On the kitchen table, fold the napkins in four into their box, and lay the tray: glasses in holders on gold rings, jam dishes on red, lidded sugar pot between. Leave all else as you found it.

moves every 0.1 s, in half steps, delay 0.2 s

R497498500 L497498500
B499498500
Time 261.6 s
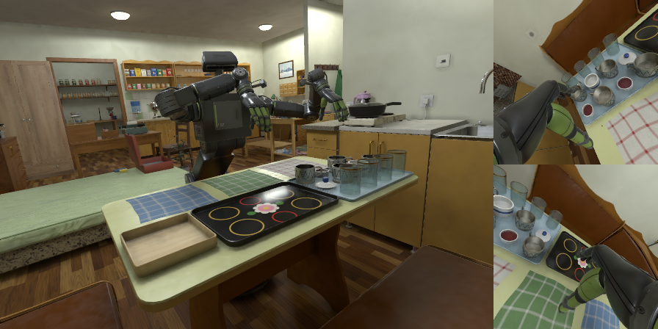C513 R511526503499600500550501414096t515488623i521606624m504606625r487607622l472604602e428496500 L595525550500600499449501586096t515512623i521394624m504394625r487393622l472396602e593520633

B498491500
L496496501 B495482500
B492472500
B490464499
B488456499
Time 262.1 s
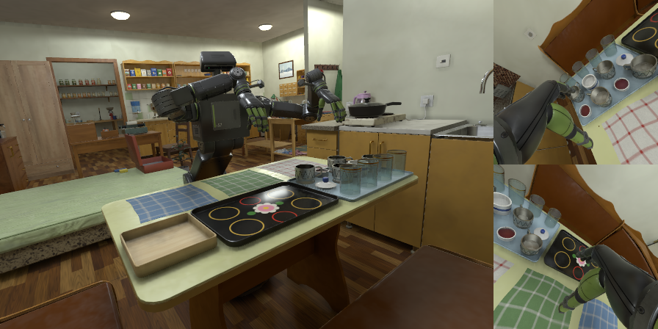C513 R504526501499600500550501414096t515488623i521606624m504606625r487607622l472604602e420496498 L589526548500600499449500586096t515512623i521394624m504394625r487393622l472396602e586520631

R498498501 B486449499
B485444500
B484440500
B483436499
B482433499
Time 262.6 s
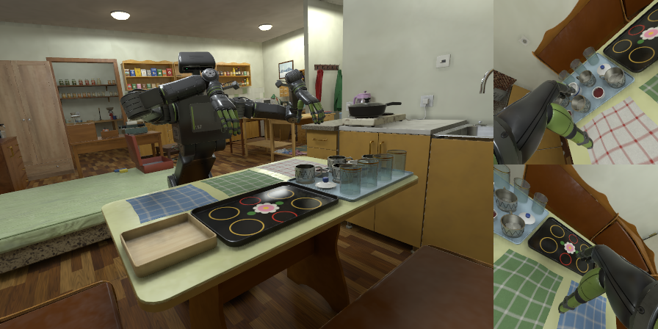C513 R476526493499600501550501413096t515488623i521606624m504606625r487607622l472604602e393496491 L560525540500600499450501586096t515512623i521394624m504394625r487393622l472396602e558520623

B482432499
B482433499
B482435499
B483438500
B484441500
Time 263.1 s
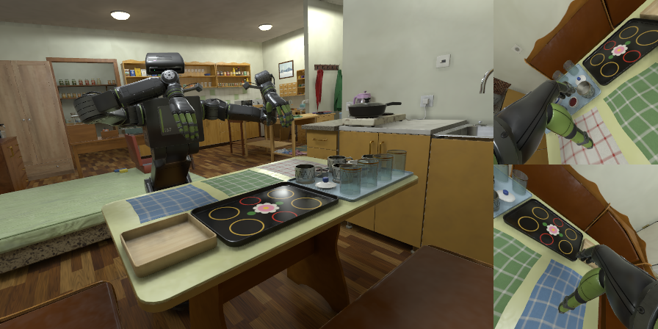C513 R443526484499600501550501413096t515488623i521606624m504606625r487607622l472604602e363496483 L527525531500600500450500586096t515512623i521394624m504394625r487393622l472396602e529521615

B486447499
B487453499
B489461499
B492469500
B494478500
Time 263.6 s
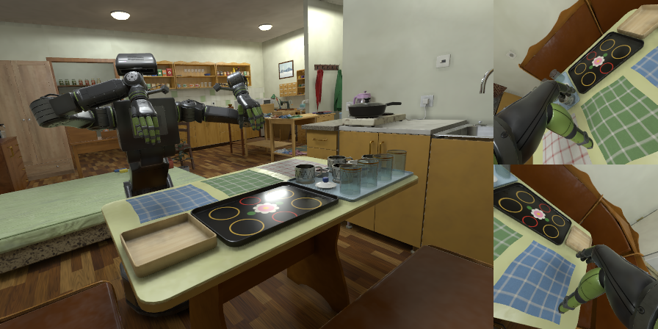C513 R411526476499600501550501413096t515488623i521606624m504606625r487607622l472604602e329496474 L496525522500600500450500587096t515512623i521394624m504394625r487393622l472396602e495521605

B496487500
hold
hold
hold
hold
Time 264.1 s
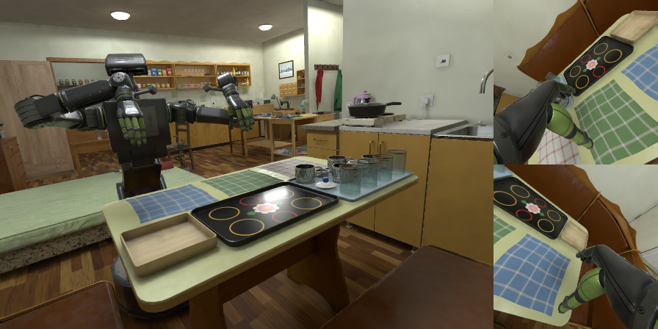C513 R405526474499600501550501413096t515488623i521606624m504606625r487607622l472604602e323496473 L490525521500600500450500587096t515512623i521394624m504394625r487393622l472396602e489521604

hold
hold
R497498503502500499500
R502502506506500498500
R506506513510502494500
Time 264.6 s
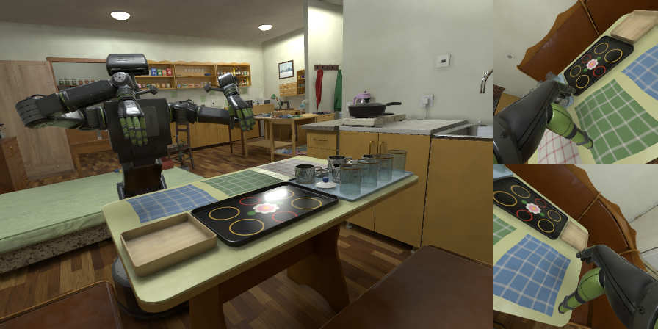C513 R405526474499600501550501413096t515488623i521606624m504606625r487607622l472604602e323496473 L490525521500600500450501587096t515512623i521394624m504394625r487393622l472396602e489521604

R510510520516502491500e496506498
R512514529525502489500e494500500
R516516536532506485500e494502500
R520514547539508481500e493514498
R522512555548510479500e493516498
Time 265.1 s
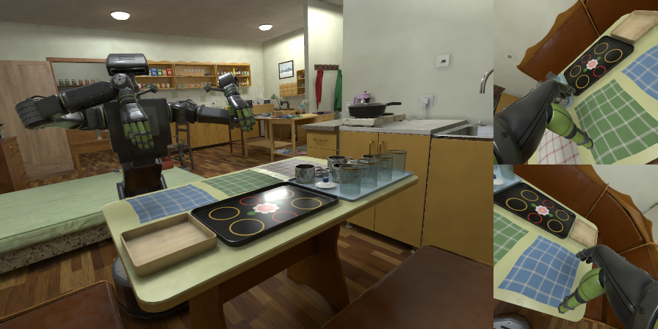C513 R409529480506598516548511413096t515488623i521606624m504606625r487607622l472604602e322497472 L490525521500600500450500587096t515512623i521394624m504394625r487393622l472396602e489520604

R527506561557514480500e493514498
R528498566567520479500e490514498
R528488568572524479500e487518498
R530476567581528480500e485520498
R530464561589534483500e486524499
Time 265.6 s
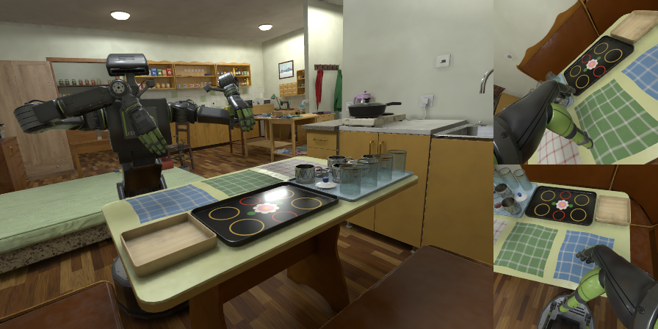C513 R417530498529575560541546422096t515488623i521606624m504606625r487607622l472604602e320501472 L490525521500600500450500587096t515512623i521394624m504394625r487393622l472396602e489521604

R531448550597538486500e486524499 Le500500497
R530438535606542490500e486526499
R532428512612546494500e484524500 Le500500500
R530426489620548501500e487524501
R528430462626548504500e486528502
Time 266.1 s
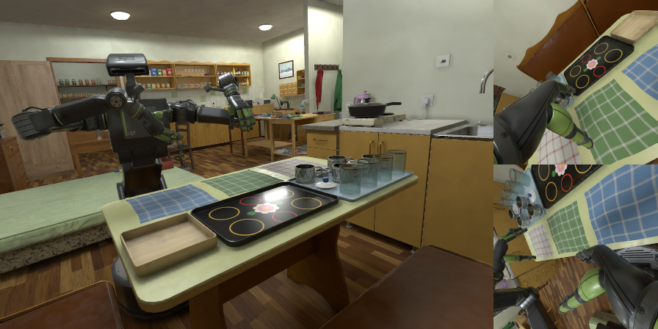C513 R428515512561503579529592474096t515488623i521606624m504606625r487607622l472604602e317506472 L490525521500600499450500587096t515512623i521394624m504394625r487393622l472396602e489520604

R525438435630550508500e483528502
R523448411634550510500e483524502
R518460402630548508500e486518502
R513462403619546505500e490504501
R507468411609544503500
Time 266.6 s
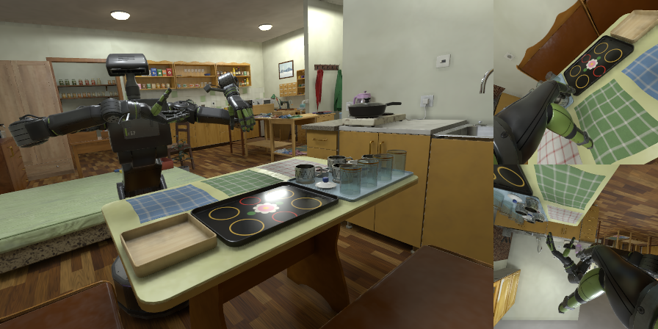C513 R437497494587452508532568566096t515488623i521606624m504606625r487607622l472604602e313512472 L490525521500600500450500587096t515512623i521394624m504394625r487393622l472396602e489521604

R501482416602542504500
R494496420599542504500
R486518427595542505500
R479536433592544507500
R471546440587544508500
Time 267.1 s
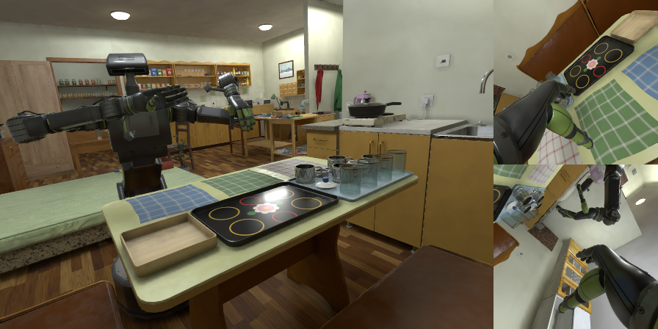C513 R438494468577487438562493578096t515488623i521606624m504606625r487607622l472604602e311509472 L490525521500600499450500587096t515512623i521394624m504394625r487393622l472396602e489520604

R464558449584544508500
R456568459583546510500e498492501 Le500502500
R448580465587550508500e497492500 Le500504500
R445584474585550505500e498494501
R444584485582550505500e497502500
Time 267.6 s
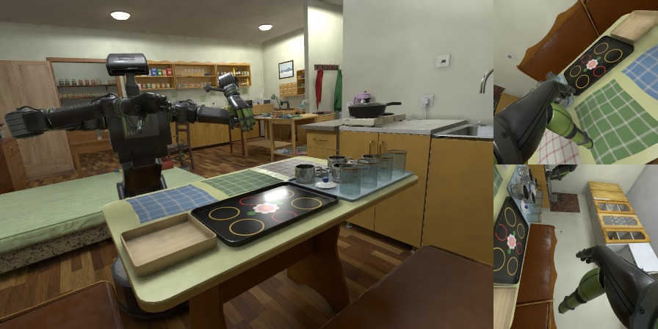C513 R429512453544552427587456522096t515488623i521606624m504606625r487607622l472604602e311505472 L490525521500600499450501587096t515512623i521394624m504394625r487393622l472396602e489520604

R445576498575550506500e498504501 Le501494504
R446566508568546507500
R448562514558542508500e497506500
R455544516548538509500e500496500 Le499504496
R461538519540534510500e500496500
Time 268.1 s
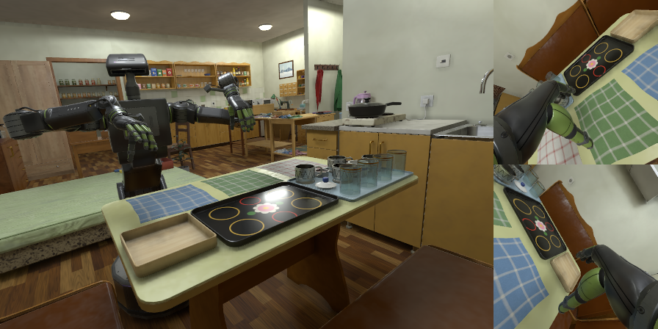C513 R413535453514593467584471454096t515488623i521606624m504606625r487607622l472604602e310506472 L490525521500600500450500587096t515512623i521394624m504394625r487393622l472396602e489520604

R466532519534528508500e500502500
R472520517525522507500
R477516513519516507500
R485510508512510505500
R493502504
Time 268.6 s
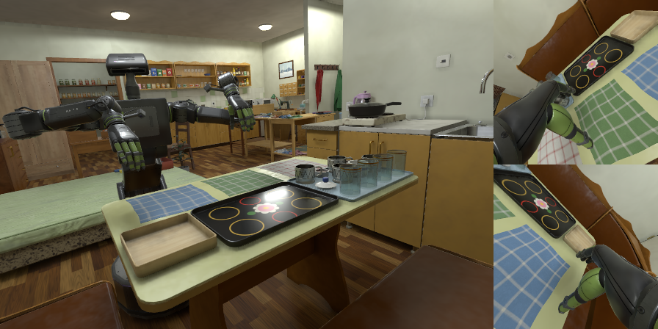C513 R403545459501600497568498427096t515488623i521606624m504606625r487607622l472604602e309506472 L490525521500600499450500587096t515512623i521394624m504394625r487393622l472396602e489520604

R497498503
R497498503500500500500
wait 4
R497496500
hold
hold
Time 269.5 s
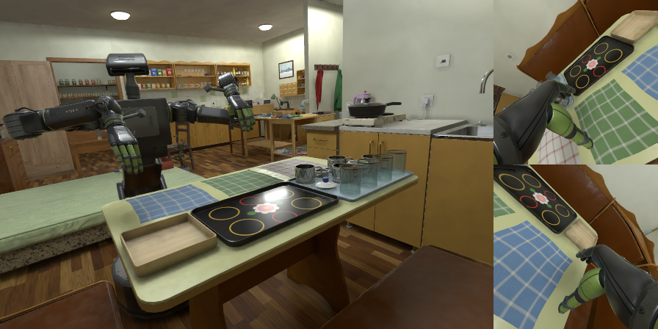C513 R402546459500600500566500425096t515488623i521606624m504606625r487607622l472604602e309506472 L490525521500600500450500587096t515512623i521394624m504394625r487393622l472396602e489520604

hold
Rm500499500r500499500 L493500498r500501500
R498500501t500501500r500498500l500498501 L488506492t500499500r500503500l500502501
R498502501t500507502i500497501m500498500r500498500 L477512486t500493502i500503501m500502500
R498506501t500504501i500496501m500495500r500496500l500497501 L469518480500502500500t500496501i500504501m500505500r500504500l500503501
R497508500t500510502m500498500l500498501 L459524472t500490502m500502500l500502501
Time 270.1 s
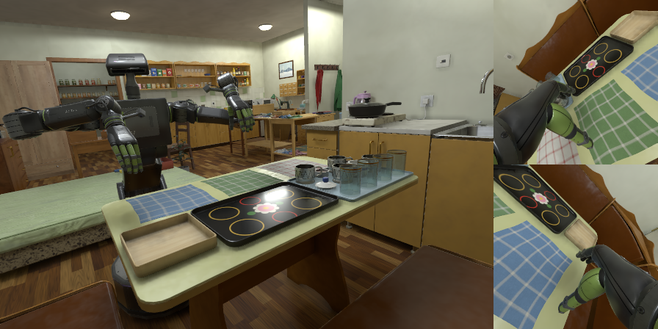C513 R402546459500600500566500425096t515489623i521606624m504606625r488605622l472603603e309506472 L489526520500600499450501587096t515511623i521394624m504394625r488395622l472397603e488521602

R499508498t500518502i500493502m500496500r500495500l500497502 L455528467500502500500t500482502i500507502m500504500r500504500l500503502
R499508498t500502500i500498500m500499500 L453528467500504500500t500498500i500502500m500501500
R500508500t500507501i500493501m500496500r500495500l500496502 L454528469t500493501i500507501m500504500r500505500l500504502
R498508501t500494498i500499499m500495500l500498501 L454528469t500506498i500501499m500505500l500502501
R498508501t500498499i500498499m500495500r500495500l500497501 L453530467500502500500t500502499i500502499m500505500r500505500l500503501
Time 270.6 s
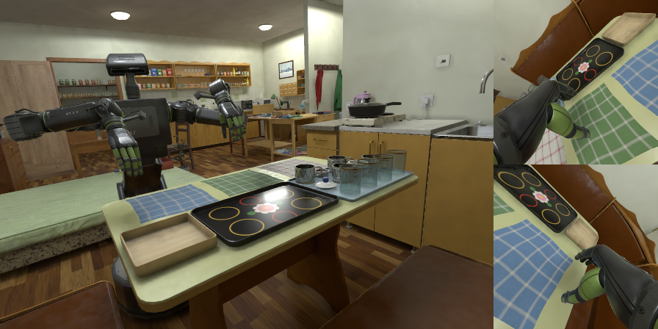C513 R402548459500600500566500425080t515504626i521598626m504601625r488600622l472600605e309507472 L479533512500600500452500588081t515496626i521402626m504399625r488400622l472400605e487525596

R499510498t500497498i500499499m500495500 L451532466500504500500t500503498i500501499m500505500
R499510498t500503500i500499500m500498500r500495500l501496502 L453530467t500498500i500504500m500505500r500505500
R500508500t500519500i500491501m500494500 L453530467500502500500t500497500i500505500m500505500l500503502
R498508501t500505500i500495500r500495500l500495502 L453530467499502498500t500490501i500505501m500502500r500505500l500505502
R500508500m500495500l500497501 L453530467499502498500t501476499i500512500m500505500
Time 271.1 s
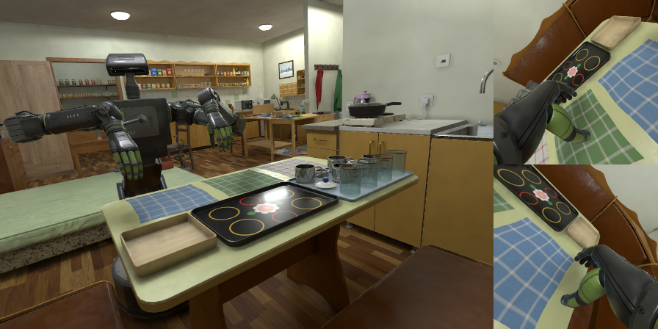C513 R402551458500600500566500425079t515501624i521595625m504594625r488593622l472595607e309509472 L467542503500600500454500589078t515499624i521406625m504406625r488407622l472405607e484530586

R500508500t500497499i500498499m500495500r500495500l500495501 L453530467500504500500t500497500i500504500m500505500r500505500l501505501
R500510500t500501500i500499500m500499500 L454530466t499503499m500505500
R500512500t500512500i500494501m500497500r500496500l500496500 L457532469500502500500t499506500i500501500m500506500r500505500l500504501
R500516500t500503500i500495500m500496500r500497500 L461534473m500504500
R498522501t500508500i500495500m500497500r500497500l500497500 L469538477500502500500t500498500i500504500m500504500r500503500l500504500
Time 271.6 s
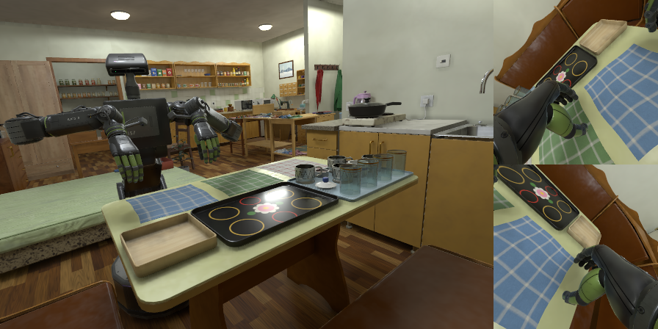C513 R403554458500600500566500425063t515509624i521588625m504587625r488586622l473587609e310511472 L454551493500600500456500590061t515490625i521415626m504413625r488414621l473412609e477536574

R498532501t500498500m500496500 L478542484t500493500m500501500
R498540501t500505500i500498500m500498500r500498500l500498500e498516501 L486546491t500498500i500502500m500502500r500502500
R501544502t500509499i500495500m500497500e498516501 L495546494t500494500i500504500m500503500
R498544501t500499500i500499500m500499500l500499500e501518502 L497544497t500501500i500501500m500502500l500501500
R500540503t500495500m500498500r500499500 L497538500e499512511
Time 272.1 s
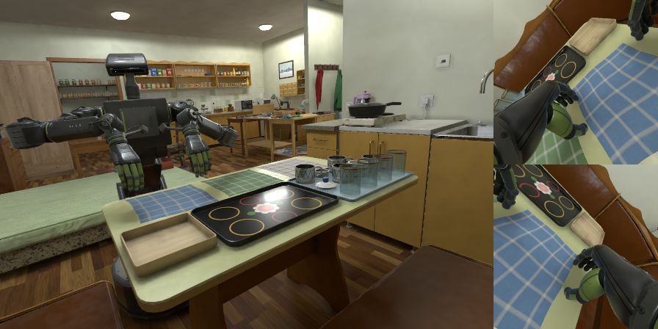C513 R403563458500600500566500425050t515517624i521581626m504582625r488582622l473583609e309515472 L448563488500600501457500590052t515486625i521419626m504418625r488418622l473417609e473542572

R498534501 L498534501
R500528500 L500528500
R498524501 L498524501
R500514503t500499500 L500514503
R500508503 L500508503
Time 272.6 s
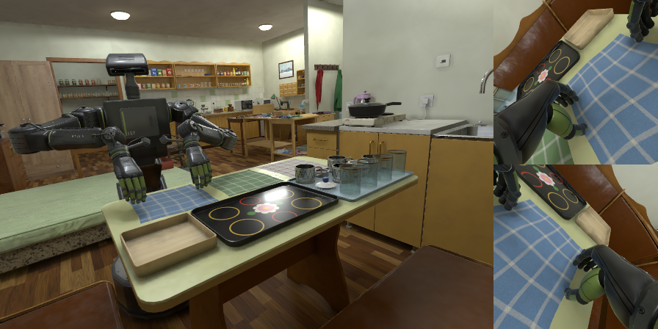C513 R403572458500600500566500425051t515514624i521580626m504580625r488581622l473583609e310518473 L447572487500600500457500590051t515486625i521420626m504420625r488419622l473417609e472545574

hold
L498500501
R498498501
hold
hold
hold
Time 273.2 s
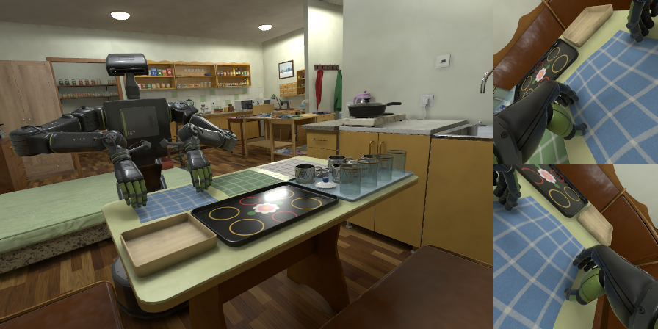C513 R403575458500600500566500425052t515514624i521580626m504580625r488581622l473583609e310520473 L447575487500600500457500590051t515486625i521420626m504420625r488419622l473417609e472546575

L498496501
R501496502 L500494503
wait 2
R498498501
L498498501
R498502501 L498502501
R500510503 L498510501
R500516503 L498516501
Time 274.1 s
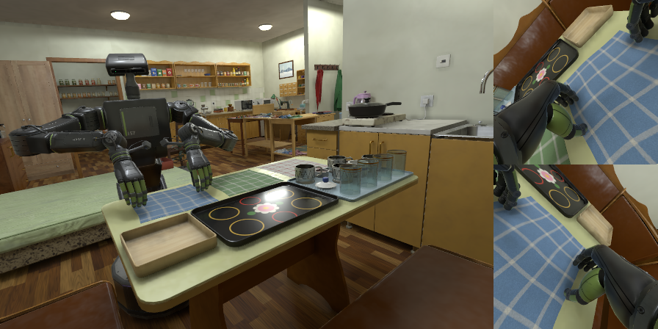C513 R403575458500600500566500425052t515514624i521580626m504580625r488581622l473583609e310520473 L447574487500600500457500590051t515486625i521420626m504420625r488419622l473417609e472546575

R498516501 L500516503
R498512501 L500512503
R500508500 L501508502
R500506500 L498506501
R500506500
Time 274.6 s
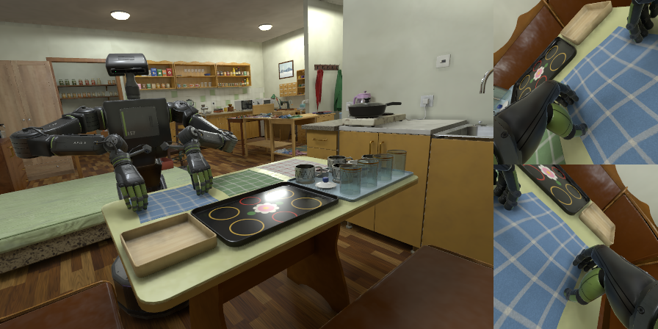C513 R403578458500600500566500425052t515514624i521580626m504580625r488581622l473583609e310522473 L447578487500600500457500590051t515486625i521420626m504420625r488419622l473417609e472547576

R498508501 Li500499500
hold
Lt500501500
R498506501m500501500 L500506503
Lm499499501
Rt500501500 Li501498500
hold
Rm499501501 Lt501501499m500498500
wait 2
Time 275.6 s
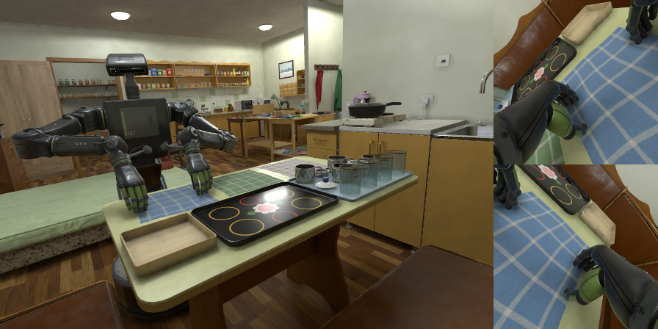C513 R403579458500600500566500425052t515513624i521580626m504580625r488581622l473583609e310522473 L447578487500600499457501590052t515486625i521419625m504420625r488419622l473417609e472548576

Rt500505500i500497500m500499500r500494500l500494500 Lt500495500i500502500m500501500r500506500l500505500
Rt501515498i500492499m500496499 Lt500485499i499508500m500504500
Rt502524496i500488498m500494499r500495500l500495500 Lt499498500i499503500m500502500r500502500l500501500
Rt502522496i500488498m500493499r500496500l500496500 Lt500493500i499506500m500503500r500503500l500503500
Rt501515497i500489499m500493500r500494500l500495500 L500506503t501487498i500510499m500505500r500505500l500505500
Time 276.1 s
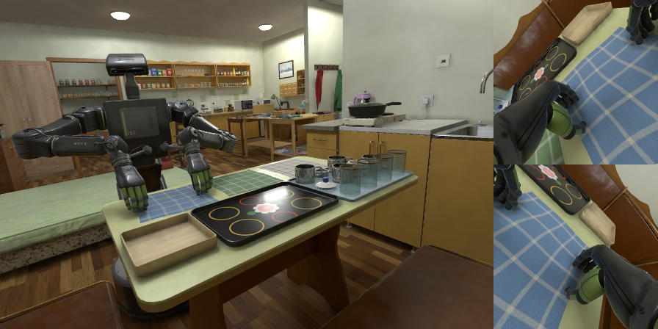C513 R403579458500600500566500425041t515520623i521576625m504578625r488576622l472578609e310522473 L447578487500600499457501590042t515479624i521422625m504422625r488424622l473422609e472548576

Rt500503500i500494500r500493500l500494500 Lt502480496i500513498m500507499
R495506504t499497502i500497500m500497500r500493500l500494500 Lt501486496m500506499r500505500l500505500
Rt499494502m500498500r500494500l500494500 Lt500497500m500505500r500505500l500505500
Rt499494502i500500501l500495500 Lt499504502i500502501r500505500l500505500
Rt500495502m500499501r500497500 Lt499507503i500500501r500504500l500504500
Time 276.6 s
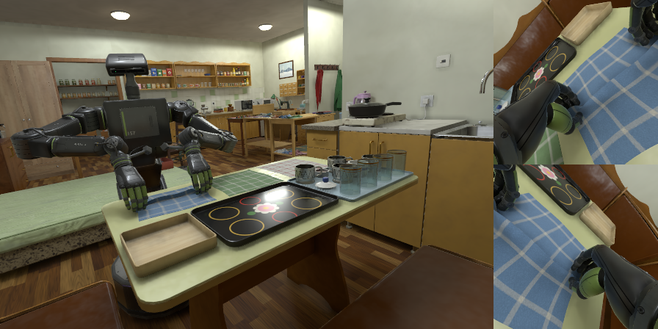C513 R403579458501600500566499425016t516536622i521566624m504569624r488567622l472570609e310522473 L447578487500600499457501590016t517462620i521433624m504430624r488430622l473428609e472548576

R497508503t500495502i500501501 L501506504r500504500l500504500
Rr500498500l500498500 Lt499515502i500490501m500492501r500491500l500491500
R500498500500500500500i500500501m500499500l500498500 L500498500500500500500i500488501m500491501
Lt500513501i500487501m500491501
Rt500498500i500499500m500499500r500499500l500499500 Lt500509501i499492501m500494501
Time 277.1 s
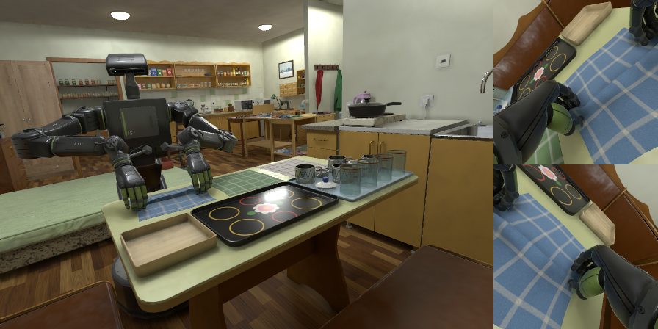C513 R403579458501600500566499425019t515532623i521566625m504567625r488563622l472565609e310522473 L447578487500600499457501590029t515473624i521430625m504428625r488430622l472428609e472548576

Rm500498500r500498500l500498500
Lt500503500m500498501
Li500500499m500500501
Li500501499
R498502501t500499501r500501500l500501500 L500504503t500498500i501503500m500501500
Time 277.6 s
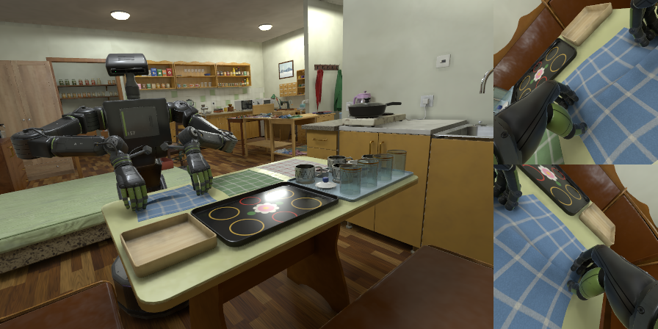C513 R403579458501600500566499425020t516530623i521565625m504565625r488560622l472562609e310522473 L447578487500600499457501590049t515484625i520420626m504422626r488425622l472423609e472548576

R498504501m500501500r500503500l500504500 Lt500497500i501504500m500501500
R498506501t499498501i500501500r500506500l500506500 L500506503m500502500
Rl500505500 Li500502500
Rt499496501 L500506503t500498500m500503500
Rt499498501r500499500l500499500 Lt500497500
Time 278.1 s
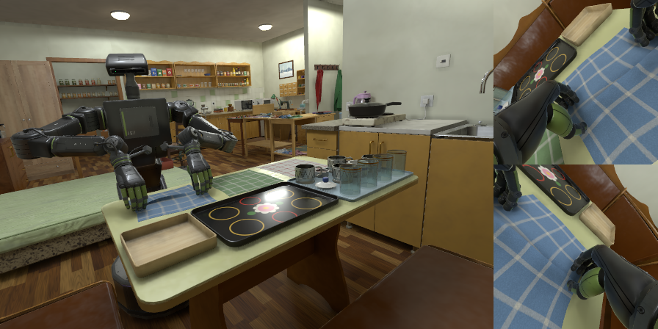C513 R403579458501600500566499425020t515530624i521566625m504566625r488565622l472567609e310522474 L447578487500600499457501590044t515483625i521424625m504423625r488425622l472423609e471548576

Rt500503500i500496500m500496500r500495500l501495500
hold
Rt500503500i500496500m500496500r500495500l500495500 Lm500501500
R498506501t500503500i500496500m500496500r500495500l500496500
Ri500496500m500496500r500495500l500496500 Lt501497499
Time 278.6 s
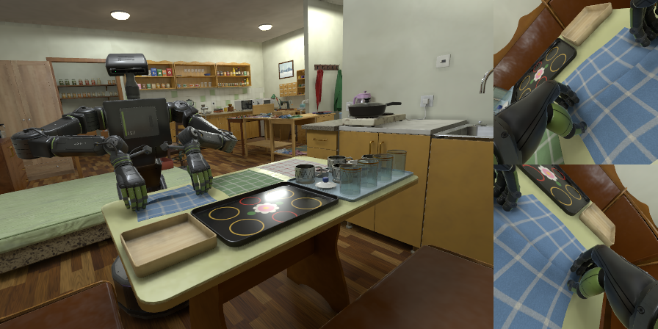C513 R403579458501600500566499425016t515532624i521562625m504562625r488562622l473563609e310522474 L447578487500600499457501590043t515482625i521425625m504425625r488425622l472423609e471548576

Rt500498500i500495500m500496500r500495500l500495500
Ri500495500m500496500r500495500l500495500
Ri500495500m500496500r500495500l500495500
Ri500494500m500496501r500495500l500495500 L500506503t500501500
Ri500494499m500496500r500495500l500495500
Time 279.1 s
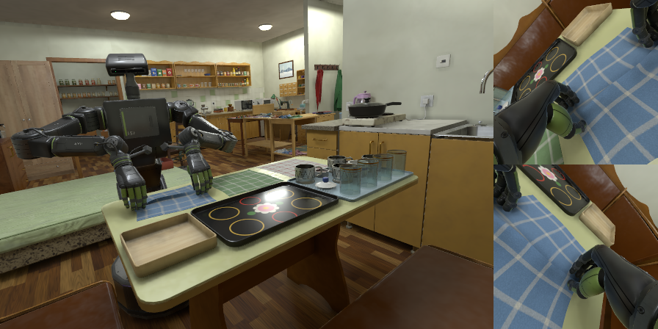C513 R404579458501600500566499425010t515531624i521556626m504556625r488553622l472555609e310522474 L447578487500600499457501590039t515479624i521425625m504426625r488425622l472423609e471548576

Ri500493499m500495500r500495500l500495500 Lt500502501
Ri500494499m500494500
Ri500495499m500495500 Lt499502501
Rt501511498i499494498m500498499 Lm499499501
Rt503528491i498486494m501494496 Lt499503501
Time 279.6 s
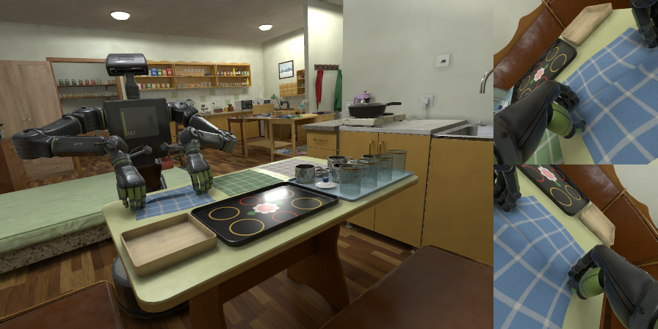C513 R404579458501600499566499425005t515530624i522550626m504550626r488547622l472549609e310522474 L447578486500600499457501590039t515480624i521425625m504426625r488425622l472423609e471548576

Rt505541480i497479489m501490493 Li500499500
Rt505537480i498480489m501490494 Lt500504500
Rt506534481i499478488 L501506504
Rm500493497 Lm500498500
R500506503t506533481i497477487m500491496
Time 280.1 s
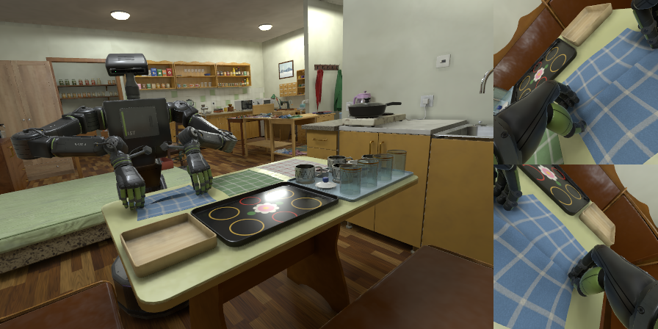C513 R403579458501600500566499425000t514542621i521547625m505544622r488547622l472549609e310523474 L447578486500600499457501590041t515481625i521425625m503426625r488425622l472423609e471548576

hold
Lm501498501
Li500501500
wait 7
Lt499501501
hold
Lt499501500
hold
Lm499498500
hold
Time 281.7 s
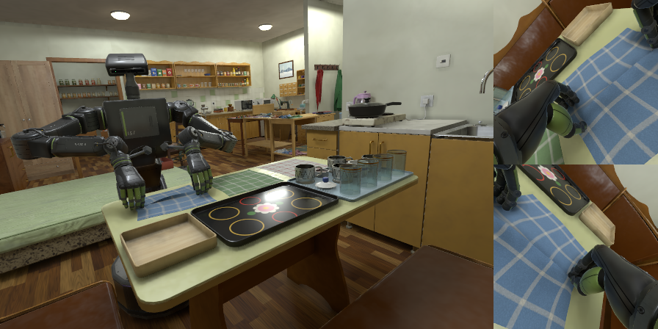C513 R403579458501600499566499425000t514543622i521547625m505544623r488547622l472549609e310523474 L447578487500600499457501590042t515482624i521425625m504424625r488425622l472423609e471548576

hold
L500506503
hold
Lm500499501
hold
Lt500500501
hold
hold
L500506503t500500499
hold
Lm501500500
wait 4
L500506503i500499500
Lt501500501
hold
hold
hold
Lm499500501
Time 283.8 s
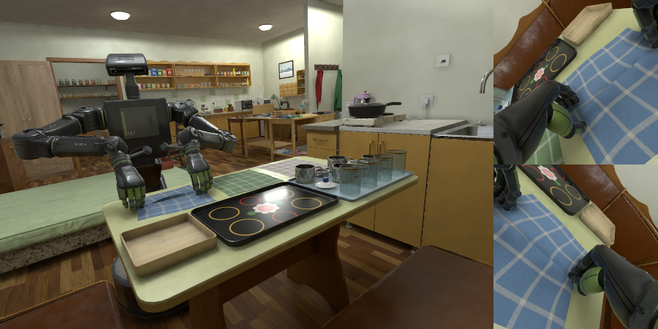C513 R403579458501600499566499425000t514543622i521547625m505544623r488547622l472549609e310523474 L447578487500600499457501590042t515481625i521425625m505425625r488425622l472423609e471548576

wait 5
Lt501500499
L500506503m500499500
hold
hold
hold
Lt500500501i500501500
hold
hold
L500506503
hold
Lm501499501
hold
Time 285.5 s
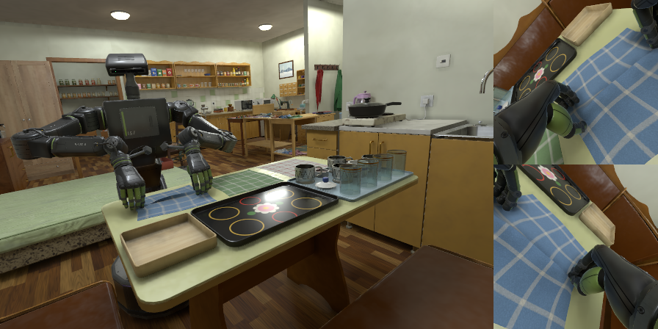C513 R403579458501600499566499425000t514543622i521547625m505544623r488547622l472549609e310523474 L447578486500600499457501590041t515481625i521425625m504425625r488425622l472423609e471548576

hold
hold
Lt499500500
hold
Lm500498501
hold
hold
Lm499498500
hold
hold
hold
Lt500501500
L501504504
Li500499500
L500506503
Lt500502500m501500501
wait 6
Lt499501500
hold
Lm500499501
hold
hold
hold
hold
hold
L500508503
hold
hold
L498506504
hold
hold
